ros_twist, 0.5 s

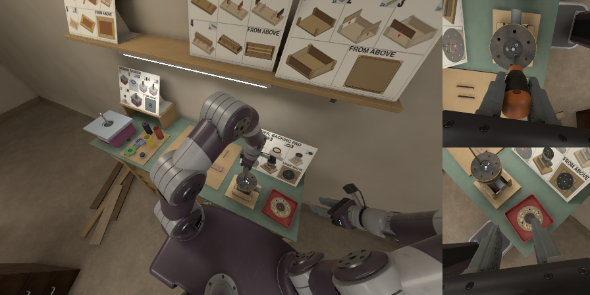R 324 -245 380, 33 47 -82, 82 -58 -1, 44. L 397 62 325, 1 0 -100, -99 13 -1, 33. Base. Camera 9 30 975, 55 25 -80, 42 -91 0

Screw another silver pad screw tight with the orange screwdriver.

right_twist: {linear: {x: 0.000, y: 0.000, z: 0.000}, angular: {x: 0.00, y: 0.00, z: 0.00}}
right_gripper: {position: 0.044}
left_twist: {linear: {x: 0.001, y: 0.004, z: 0.000}, angular: {x: 0.02, y: -0.01, z: -2.03}}
left_gripper: {position: 0.000}
cmd_vel: {linear: {x: 0.000, y: 0.000}, angular: {z: 0.000}}
